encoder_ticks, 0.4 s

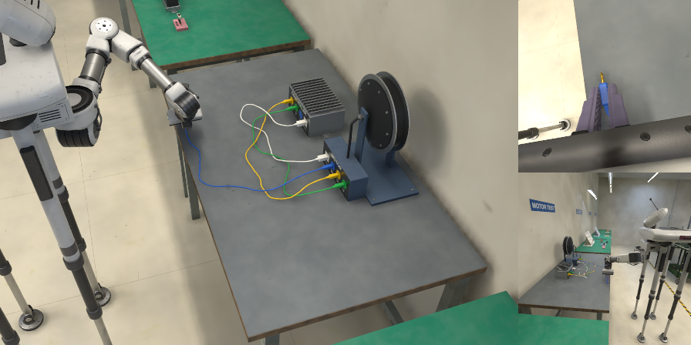R joints -68 109 103 136 105 103 -152, 586 162 17, 5 64 -77, 100 -7 0, 11. Torso joints 533. Base. Camera 249 -1373 1222, 27 67 -69, 92 -38 -1
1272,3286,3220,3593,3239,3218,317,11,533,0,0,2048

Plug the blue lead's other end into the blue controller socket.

1256,3310,3181,3606,3231,3208,370,0,533,0,0,2048
